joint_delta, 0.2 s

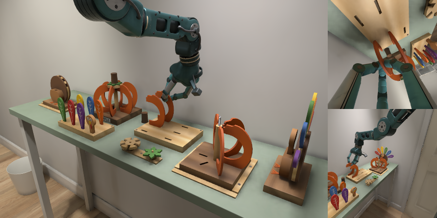R joints 2 37 45 2 -63 -124, 591 69 114, -7 57 -82, -58 64 49, 1, tips 0 -7 151, 11 6 152, -6 3 151. Torso joints 830. Base. Camera 18 -446 381, 68 63 -37, 68 -73 -1

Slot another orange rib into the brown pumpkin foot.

R500500500500500500520t500519488i472483477m526486478 B500500500
